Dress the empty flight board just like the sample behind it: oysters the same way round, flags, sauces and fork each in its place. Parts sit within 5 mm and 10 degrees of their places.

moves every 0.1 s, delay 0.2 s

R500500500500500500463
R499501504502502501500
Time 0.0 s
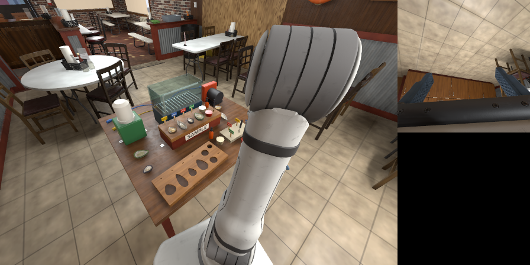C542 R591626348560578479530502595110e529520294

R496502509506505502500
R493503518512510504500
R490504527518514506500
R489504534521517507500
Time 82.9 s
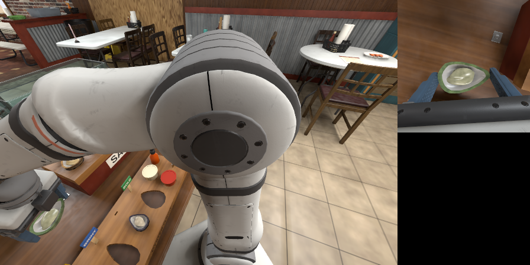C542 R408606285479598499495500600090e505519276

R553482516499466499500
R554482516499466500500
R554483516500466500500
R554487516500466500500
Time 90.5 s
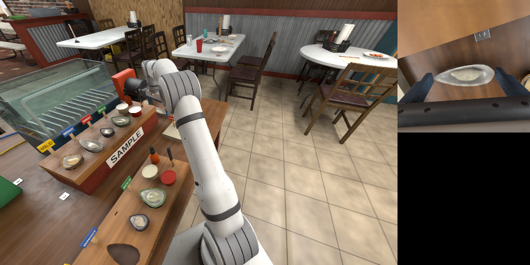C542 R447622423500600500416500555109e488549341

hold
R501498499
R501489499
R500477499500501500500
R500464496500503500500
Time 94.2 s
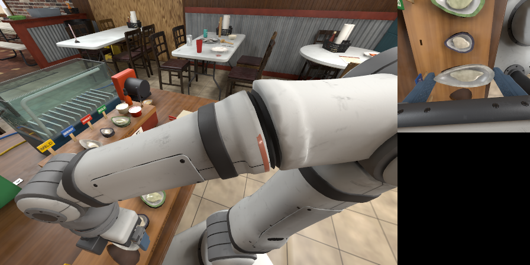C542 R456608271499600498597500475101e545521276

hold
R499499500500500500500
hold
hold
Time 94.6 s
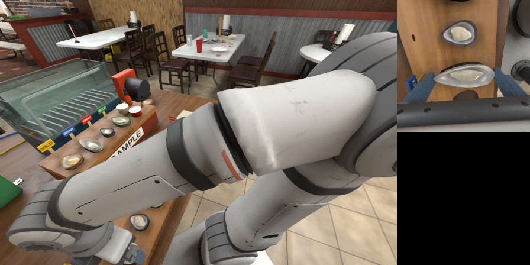C542 R454614268500600500596500471101e540519277

R499502498501499501500
R497503497501499502500
R497504498501499502500
R499504500
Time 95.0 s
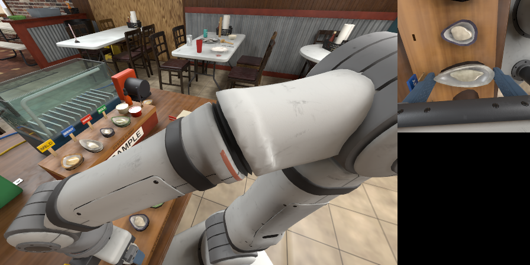C542 R454614267500600501596501471101e539519277

R500506500
R500508500
R500507500
R500504500500501500506
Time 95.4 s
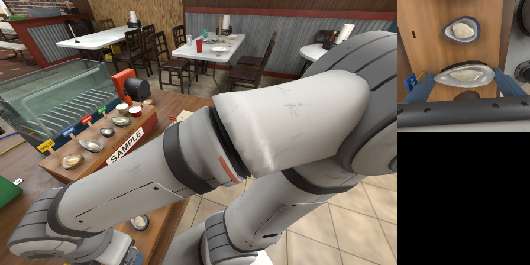C542 R453616267498600501596502472101e538519277

hold
R500500500500500500500
hold
hold
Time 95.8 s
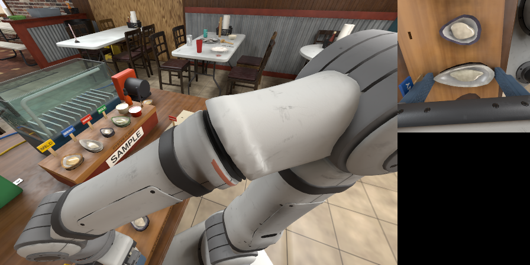C542 R453618267498600501596502471107e537519277

hold
R500489501
R501477503
R502466511501500500500
R503461521502501499494
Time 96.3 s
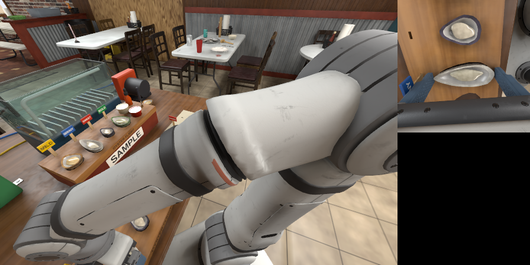C542 R453615267498600501596502471107e540519277

R505464534504501498500
R506471545505501498493
R507480552505501498500
R508486556506502498495
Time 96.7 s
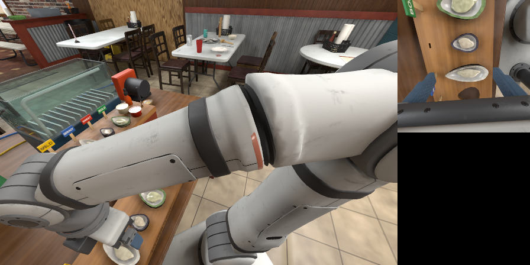C542 R454602276499600504596502471101e545521276

R509490558506502498500
R509492559507502497496
R509493560507502497500
R508493561507502497495
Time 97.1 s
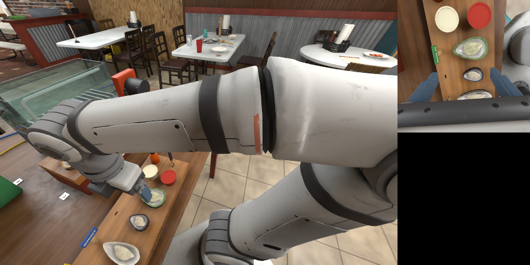C542 R458595298502599511595502468092e545521269

R509493561507501497500
R509493560507501497495
R509493560507502498500
R508493560506502498496
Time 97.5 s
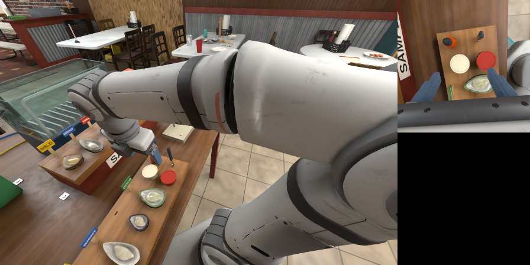C542 R461591323506598520594501466083e537519266

R508493560506502497500
R508493561507501497495
R508494560507501497500
R509495559507501497496
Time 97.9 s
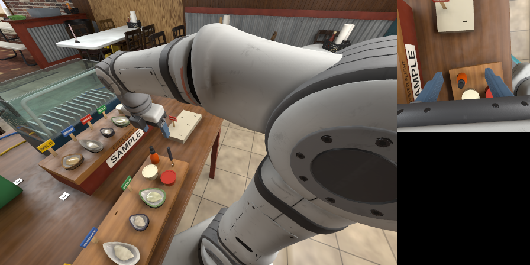C542 R466588351511595528593500463070e525518272

R508500558506502497500
R507507554506502498500
R506519546505501498500
R505527536504500498500
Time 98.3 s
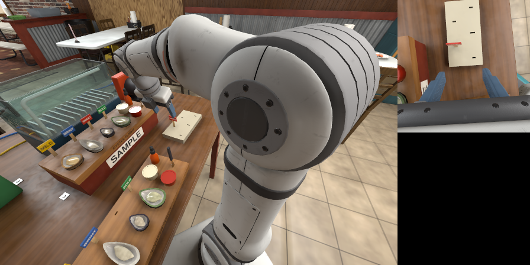C542 R469586375515592535592500461065e516518282

R503528522503500499500
R501524510502500499497
R500514502501500500500
hold
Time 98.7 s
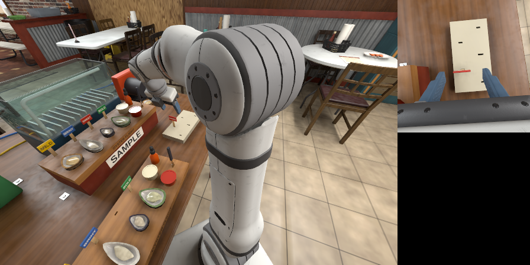C542 R471595387517590539592500460065e512519289

hold
hold
hold
hold
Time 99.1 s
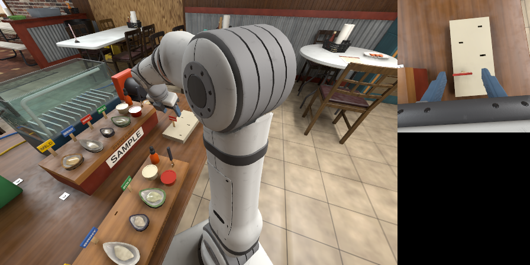C542 R471599388518590540592500460062e511519290

R499506500503500499500
R498512501505500498500
R499517502505499498500
R500517503503499499490
R501515503
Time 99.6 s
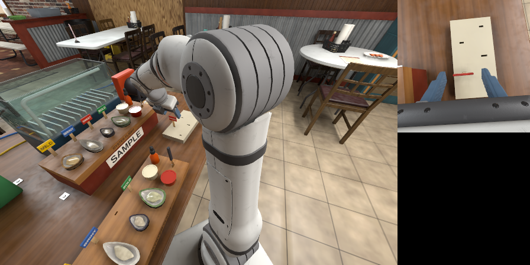C542 R471603389519587545592500461062e510519291

R501512502
R501508502
R500504501
hold
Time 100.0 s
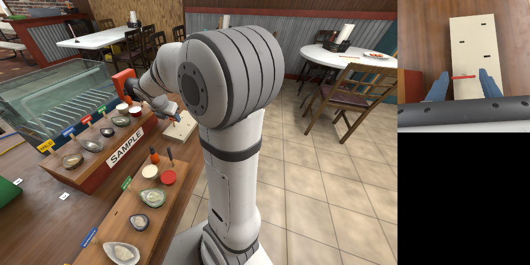C542 R471608389519587546592500461052e509520292

hold
R500500500501500500485
hold
hold
